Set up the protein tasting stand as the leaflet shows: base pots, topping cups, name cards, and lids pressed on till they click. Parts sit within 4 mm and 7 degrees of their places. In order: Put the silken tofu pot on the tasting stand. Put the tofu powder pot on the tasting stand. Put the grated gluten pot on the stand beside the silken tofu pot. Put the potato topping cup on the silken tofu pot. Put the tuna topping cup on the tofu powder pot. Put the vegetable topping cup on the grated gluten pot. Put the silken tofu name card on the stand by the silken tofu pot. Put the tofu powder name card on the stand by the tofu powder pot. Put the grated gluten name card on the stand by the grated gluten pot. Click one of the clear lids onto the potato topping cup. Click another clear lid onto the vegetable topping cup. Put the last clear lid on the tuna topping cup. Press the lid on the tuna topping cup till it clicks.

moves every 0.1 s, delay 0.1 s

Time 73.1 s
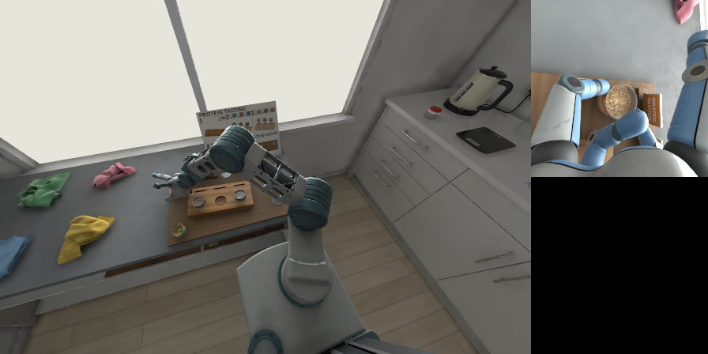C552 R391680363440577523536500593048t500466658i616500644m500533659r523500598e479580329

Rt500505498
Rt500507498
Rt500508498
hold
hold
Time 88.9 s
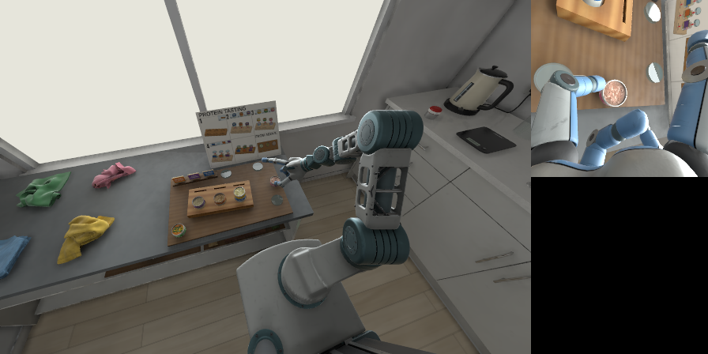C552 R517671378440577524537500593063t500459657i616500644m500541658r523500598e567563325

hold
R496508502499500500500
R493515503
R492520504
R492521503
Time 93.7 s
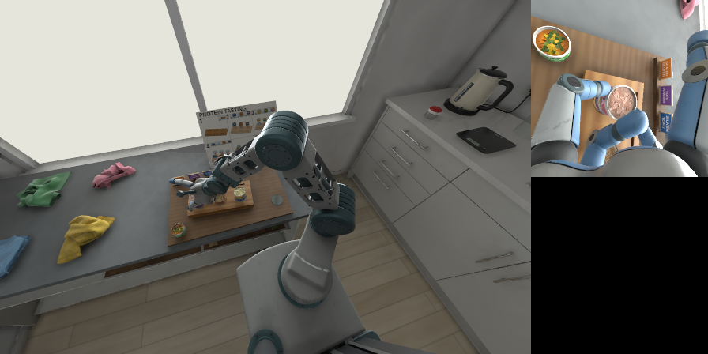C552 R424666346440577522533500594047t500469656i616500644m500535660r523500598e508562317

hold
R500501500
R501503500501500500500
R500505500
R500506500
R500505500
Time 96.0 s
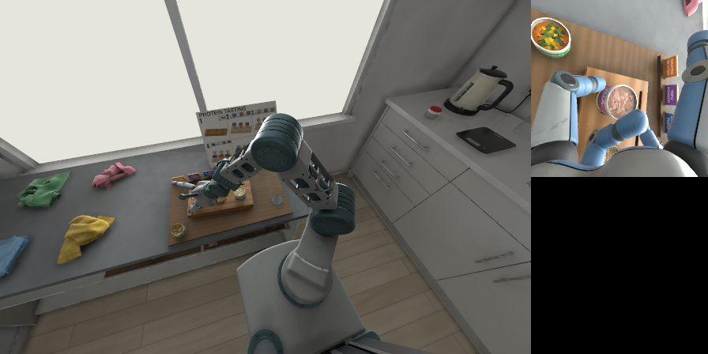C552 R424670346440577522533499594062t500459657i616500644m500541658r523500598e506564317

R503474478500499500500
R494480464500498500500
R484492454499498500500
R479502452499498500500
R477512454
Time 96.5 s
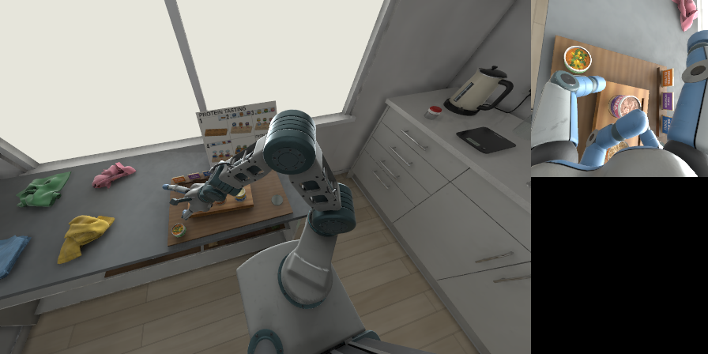C552 R423660332439576521531499595062t500459657i616500644m500541658r523500598e511558310

R477517460500498500500
R482520473
R489520486500499500500
R495513494
hold
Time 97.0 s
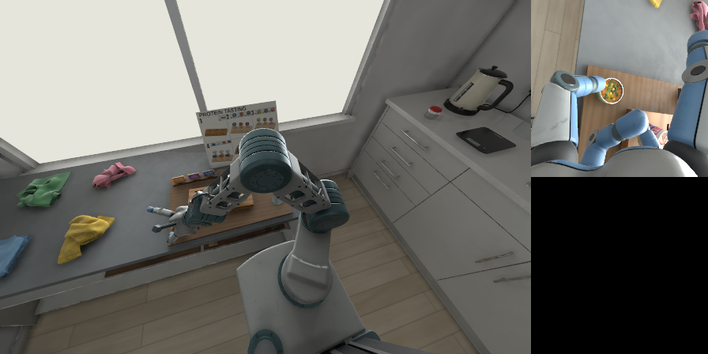C552 R413669315439577519529500596062t500459657i616500644m500541658r523500599e498563303

hold
hold
R498507501
R495515502500499500500e491512501
R492521502
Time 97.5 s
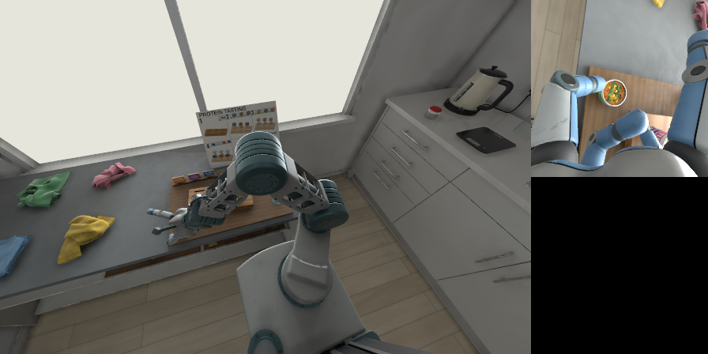C552 R412671314439577519529500596062t500459657i616500644m500541658r523500598e496565302

R492522503
R493519502
R495514502499500501500
R498508501
hold
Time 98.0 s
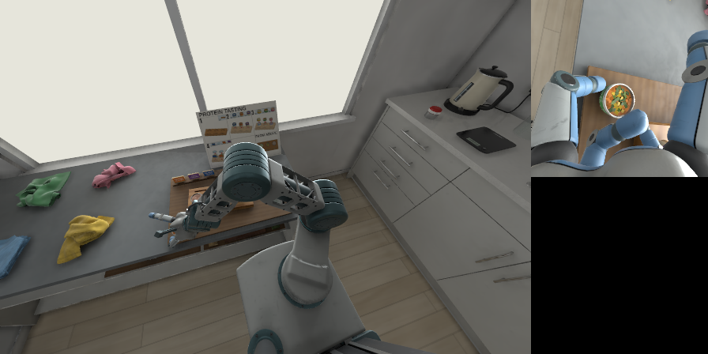C552 R408681315438577518528500596062t500459657i616500644m500541658r523500598e489572303

hold
hold
Rt500508500m500492500
Rm500493501
Rm500493501
Rm500492500
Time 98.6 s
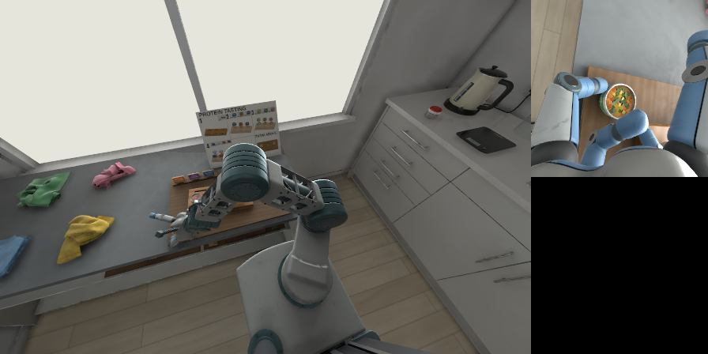C552 R408682316438577517528501596052t500465657i616500644m500536658r523500598e489572303

Rt500502500m500490499
Rt500504500m500490498
Rt500505500
Rt500507499
Rt500508497
Rt500509496
hold
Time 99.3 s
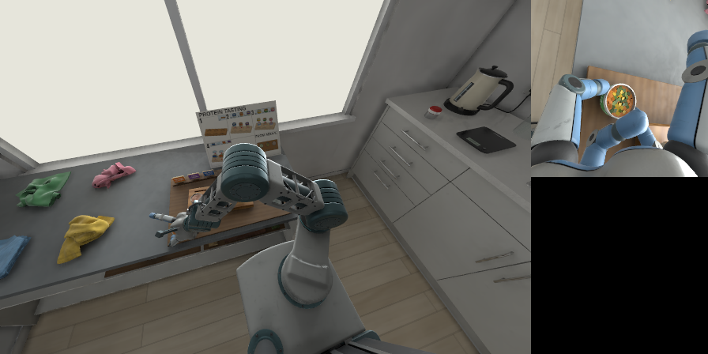C552 R408682316438576517528501596047t500467658i616500644m500533660r523500598e489572303

hold
R500489500
R500476501
R503464502
R507459506
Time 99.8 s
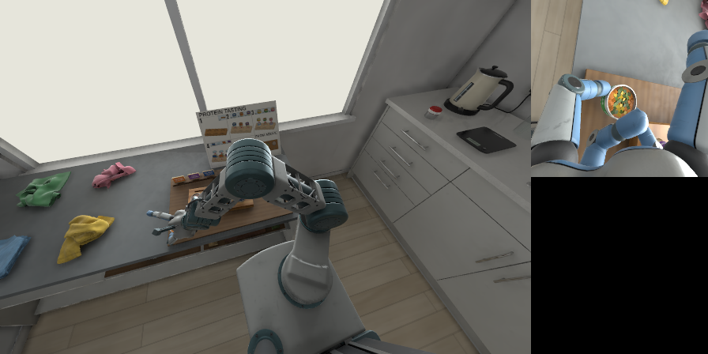C552 R408675316438576517528501596047t500469657i616500644m500534660r523500599e491569303

R515460514
R525467522
R532477528
R535486532501499499500
R537494533
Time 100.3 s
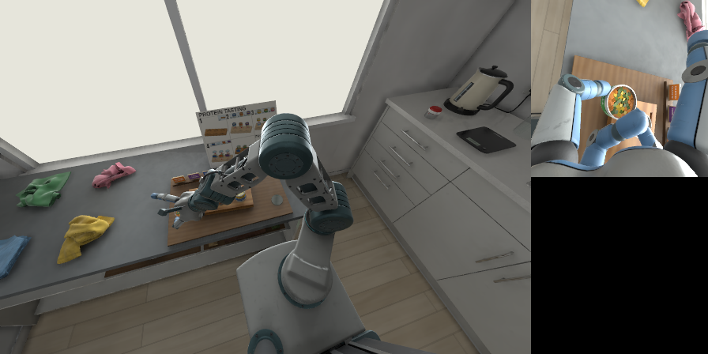C552 R420658326438576518528500596047t500469657i616500644m500534660r523500598e509558308

R538498534
R538501534
R537503533
R535508531
R531512528
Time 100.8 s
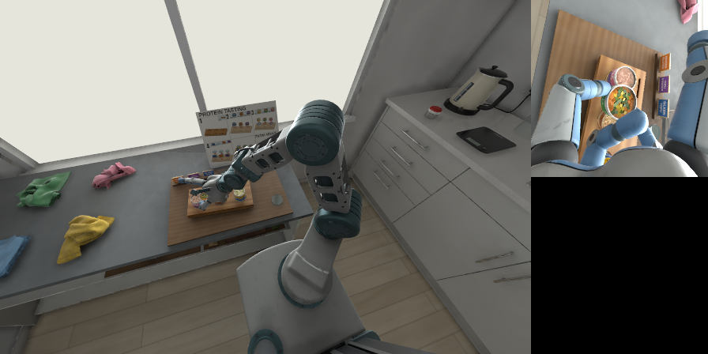C552 R440658343438577518527499596047t500469657i616500644m500534660r523500598e523554313

R521516519
R511517510
R504512503
hold
hold
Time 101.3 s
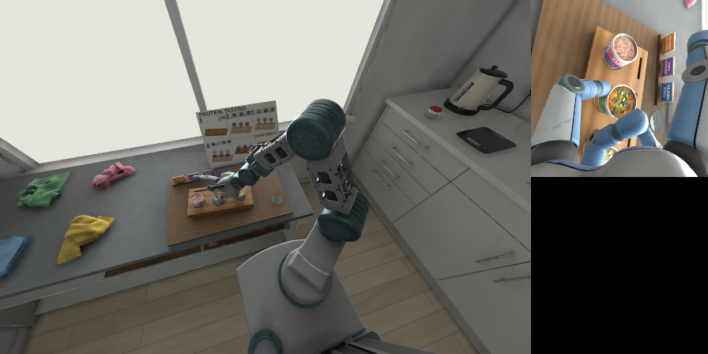C552 R448665350438577518527500596047t500469657i616500644m500534660r523500598e525557319

R500500500
hold
R500502500
R500504499
R499506499e499505499
R499506500e499506500
R500505500e498504501
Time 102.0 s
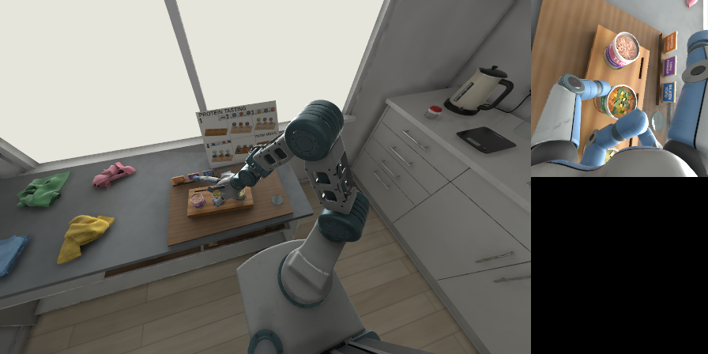C552 R447667350439577518527500596047t500469657i616500644m500534660r523500599e524559319

R500506500e497502502
R500506500e496501503
R501506500
hold
hold
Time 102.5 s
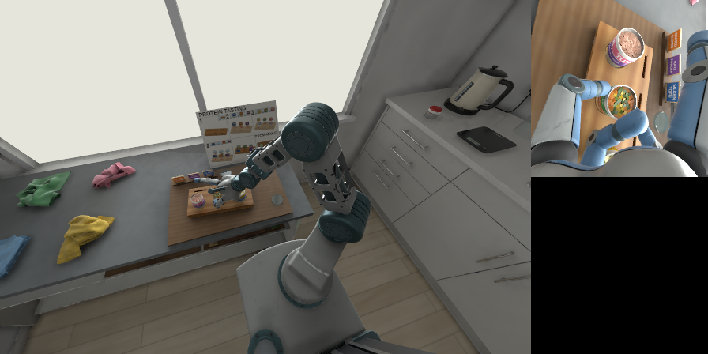C552 R447670350438577518527499596047t500469657i616500644m500534660r523500599e523559320

Rt500490500m500505500
Rt500487499m500509500
hold
Rt500493500m500506499
Rt500500501m500501499
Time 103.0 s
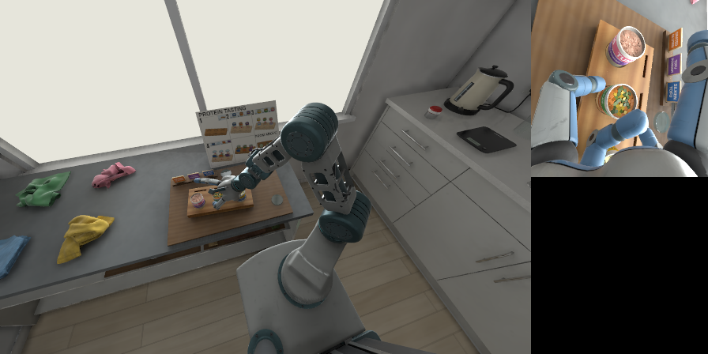C552 R448670350438577518527500596064t500457656i616500644m500541660r523500599e523560321

Rt500503501m500499498
hold
hold
hold
R504488500500499500500
R507477502500497500500
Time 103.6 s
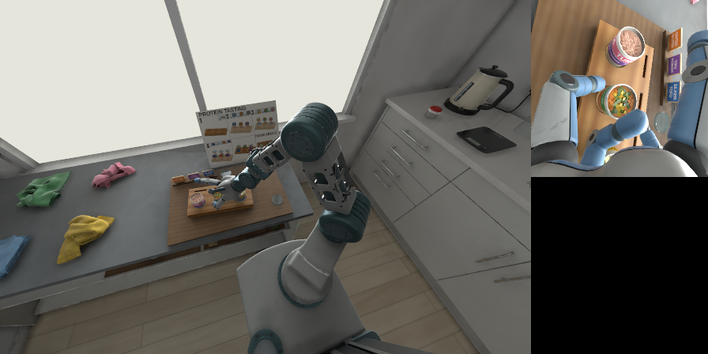C552 R448670350438577518527500596063t500459657i616500644m500541658r523500599e523560321

R503474517500493501500
R496478535500488502500
R488487548500484503500
R485495552500483503500
R482502553500483503500
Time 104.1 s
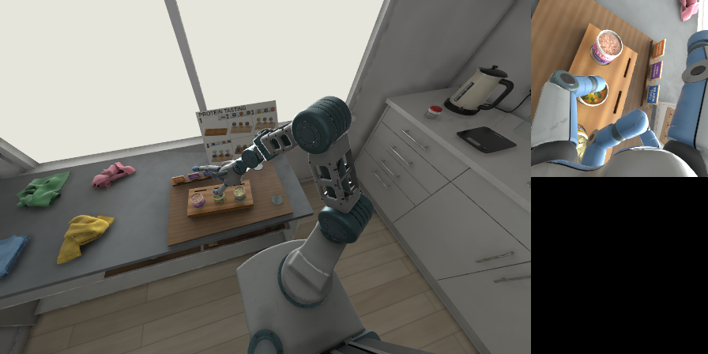C552 R446659365434575505508500600063t500459657i616500644m500541658r523500599e527562333

R481505553500483504500
R481507550499484504500
R482508547500486503500
R485510536500489502500
R488511523500492502500e488536527
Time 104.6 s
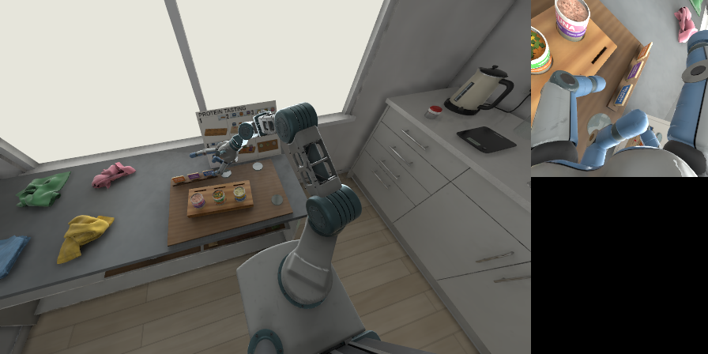C552 R437662388432572486481500598063t500459657i616500644m500541658r523500599e520578354

R494507511500496502500e495522514
hold
R499499501
hold
Rt500511500m500491500
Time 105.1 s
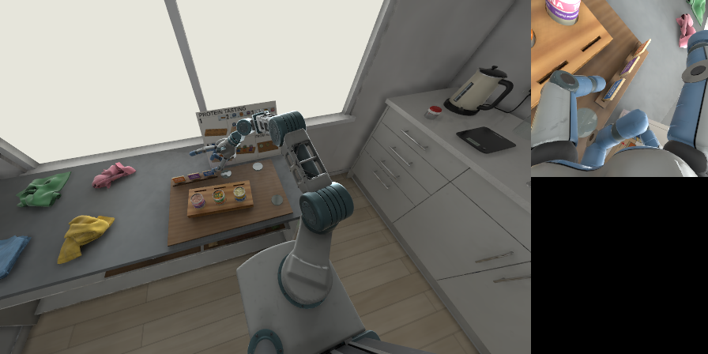C552 R434665394432570481473500596063t500459657i616500644m500541658r523500599e516588362

Rt500508503m500494502
Rt500508503m500494502
Rt500510501m500494501
Rt500514498m500493501
Rt500513498m500492500
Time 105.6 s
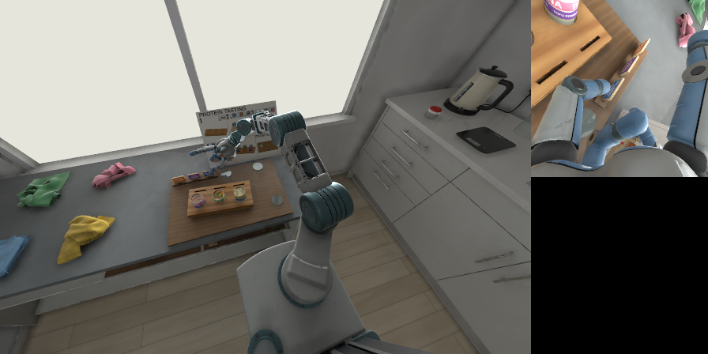C552 R434665394432570481473500596046t500469660i616500644m500534660r523500599e516588362

Rm500491499
Rm500490498
Rm500491498
hold
hold
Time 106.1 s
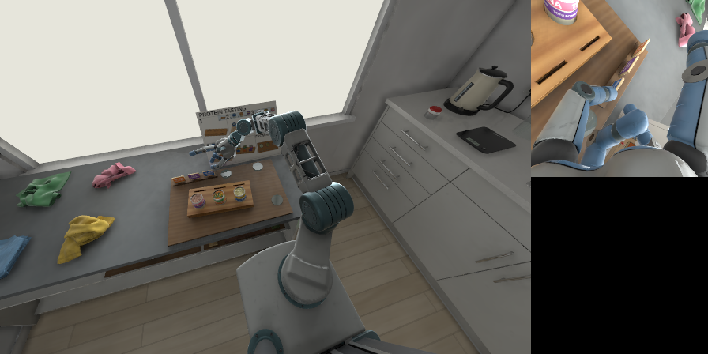C552 R434665394432570481473500596020t500482658i616500644m500521658r523500599e516588362

R498507499
R495515498
R492521497500499499500
R491521498
R493519498
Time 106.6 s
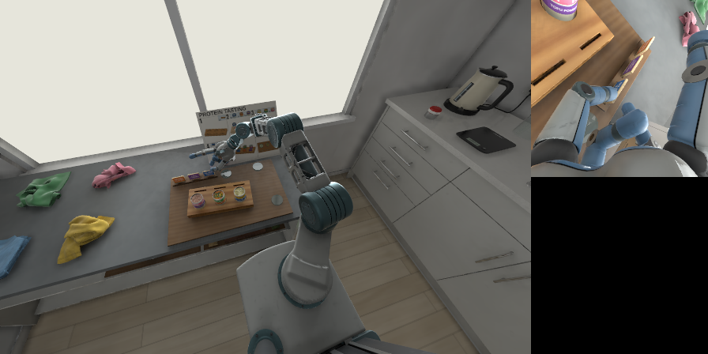C552 R432670393432571480473500596017t500482658i616500644m500518658r523500599e514591363

R495514499
R497507499
hold
hold
hold
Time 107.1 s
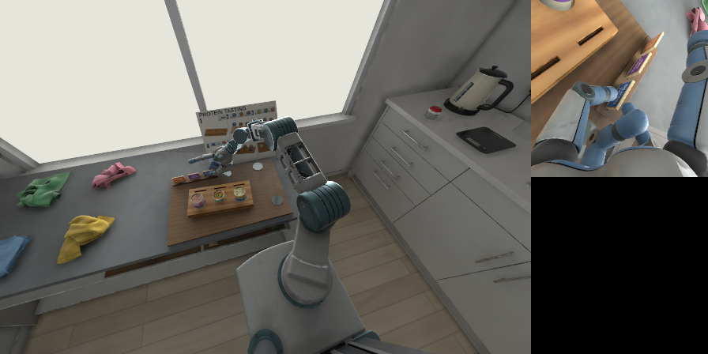C552 R429677393432571480472500596017t500482658i616500644m500518658r523500599e511594363

Rt500508500m500494500
hold
Rm500494500
Rm500493498
hold
Rt500501499m500493497
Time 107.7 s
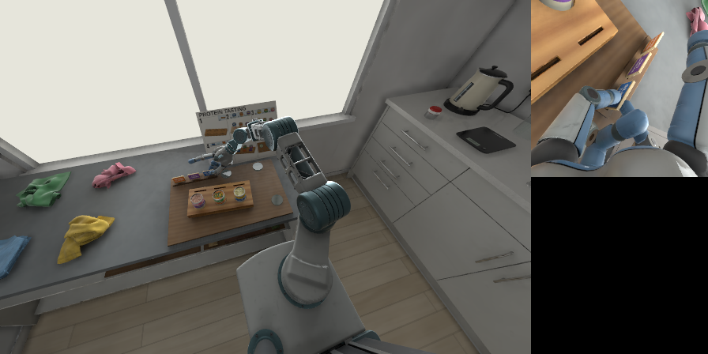C552 R429677393432571480473500596003t500490658i616500644m500512658r523500599e511594363

Rt500502498m500491496
Rt500503498m500491497
Rt500505497m500491496
Rt500507497m500490496
Rt500508497m500490495
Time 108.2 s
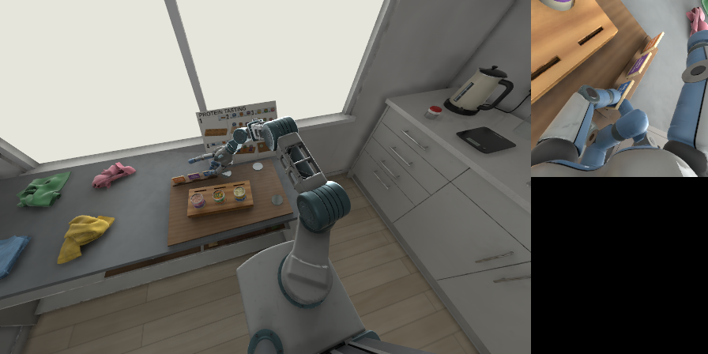C552 R429677393432571480473500596001t500489658i616500644m500509657r523500599e512594363

hold
R500498500
R501489500
R504478498500501500500
R517473492
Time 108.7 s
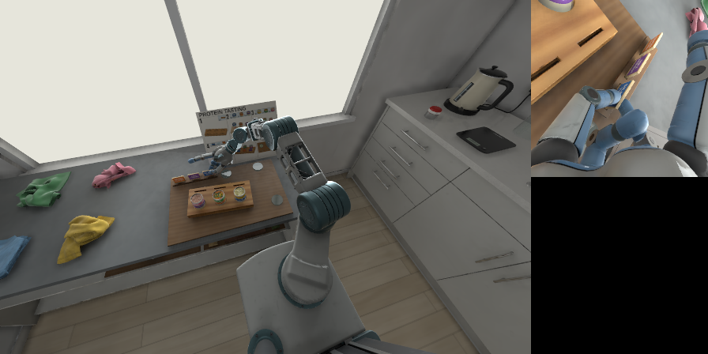C552 R430675393432571480473500596000t500489658i616500644m500509658r523500599e512593363

R531474485500502499500
R541481482501503499500
R545489479500502499500
R547496478500502499500e535481479
R547500478500502499500e535485478
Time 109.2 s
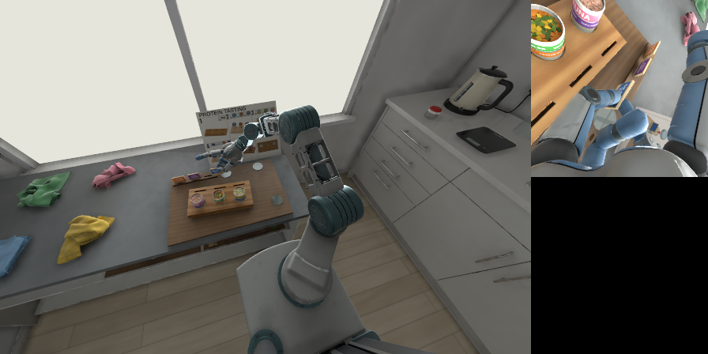C552 R446664386432572484477499597000t500489658i616500644m500509658r523500598e525578354

R546502478500502499500
R542506480
R531511486499501499500
R519513491
R508509496500500499500
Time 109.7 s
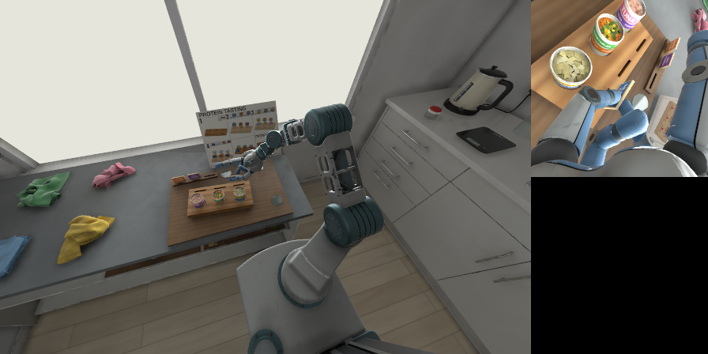C552 R468666375433573487481499598000t500489658i616500644m500509658r523500599e541572344

R502503499500500499500
hold
R500500500
hold
R501501501499499500500
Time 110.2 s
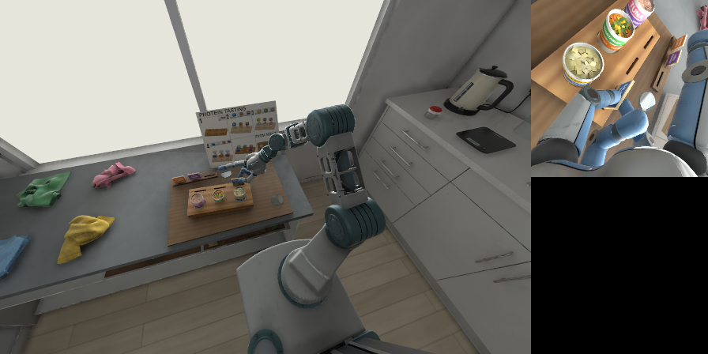C552 R470668374433573487481500598000t500489658i616500644m500509658r523500599e542572344

R501503502499498500500
R501505502
R500505501
R500505500
R500506500
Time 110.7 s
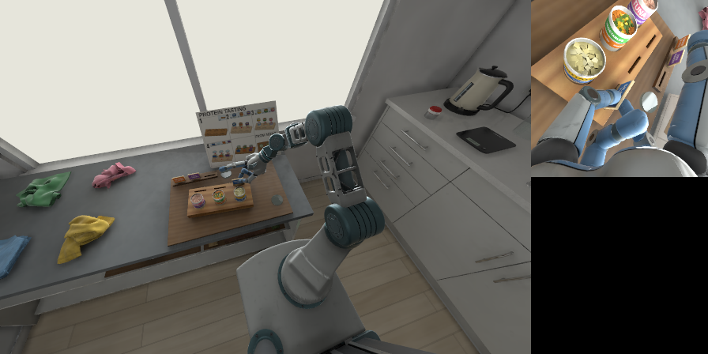C552 R470670375433573485479501598000t500489658i616500644m500509658r523500599e541574346

R500506500
R500506500
R500505500
R500503500
hold
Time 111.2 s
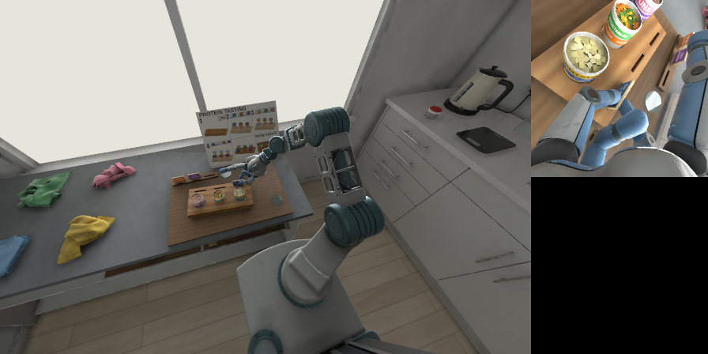C552 R470673375433573485479501598000t500489658i616500644m500509658r523500599e541576347

hold
Rt500491500m500506500
Rt500492499
Rt500492499
Rt500494500m500506500
Rt500498500m500505500
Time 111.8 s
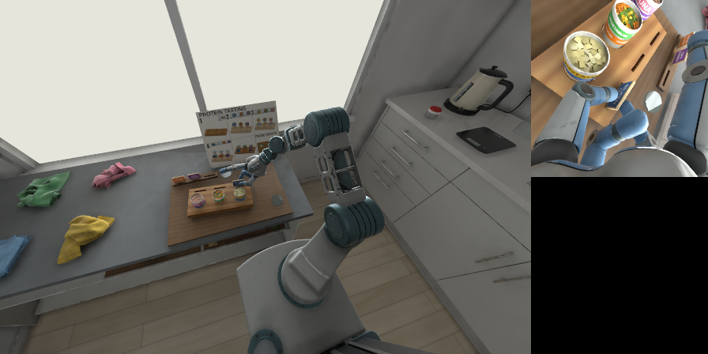C552 R470673375433573485479501598012t500482657i616500644m500513657r523500599e541576347

Rt500501500
Rm500502500
Rt500502500
hold
hold
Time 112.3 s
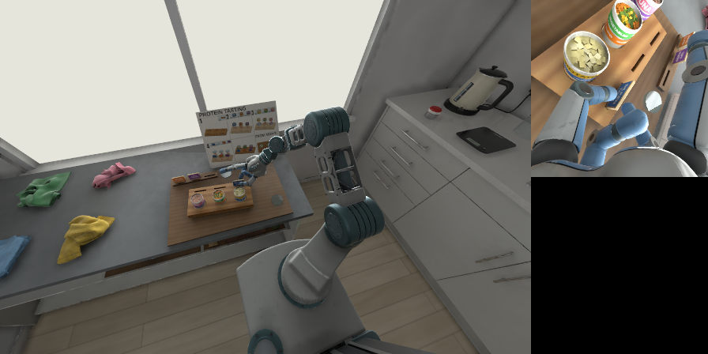C552 R470673375433573485479501598017t500481657i616500644m500518657r523500599e541576347

R503489501
R504477503
R490472508500499501500
R471475512
R455484514499498501500
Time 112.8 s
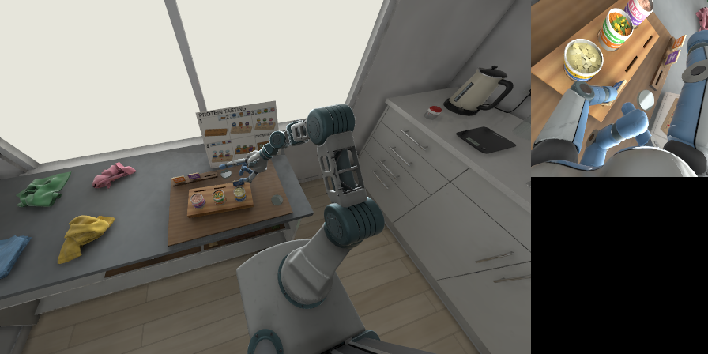C552 R469666376433573485479500598017t500482657i616500644m500518657r523500598e541572346

R449492514
R448498513500499501500
R447500513500499501500e465516514
R447501512501499501500e464519514
R447502513501499501500e464521513
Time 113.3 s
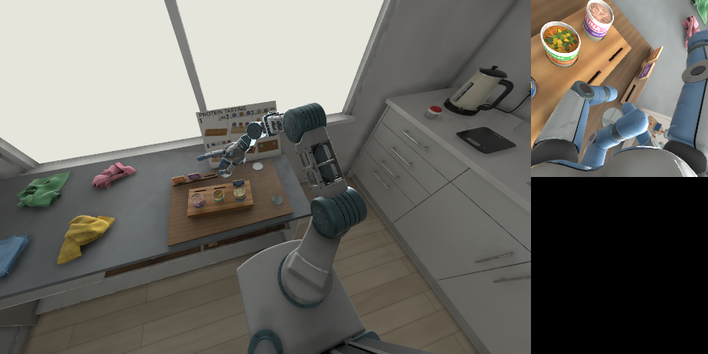C552 R444661383433572482476502597017t500482657i616500644m500518657r523500598e525577353

R449503512501499502500e464520513
R453505510500499502500
R463507507
R474509504
R488506503501500501500
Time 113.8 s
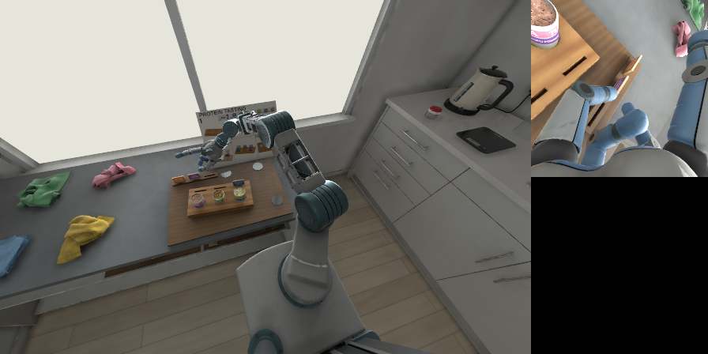C552 R419664388432571480473501596017t500482657i616500644m500518657r523500598e506588359

R496502501
R500500501
R501500500500500500500
hold
R500500500
